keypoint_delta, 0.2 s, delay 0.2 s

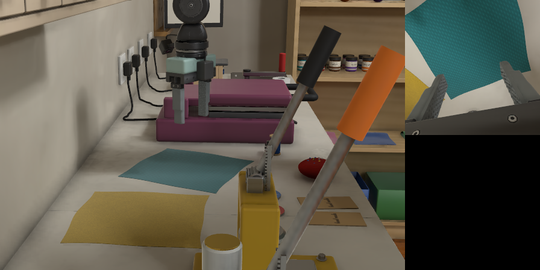R -21 285 1171, 0 100 0, 58 0 81, 73. Camera 406, 0 27 96, 100 -1 0

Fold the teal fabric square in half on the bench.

R491581507516500495482501504
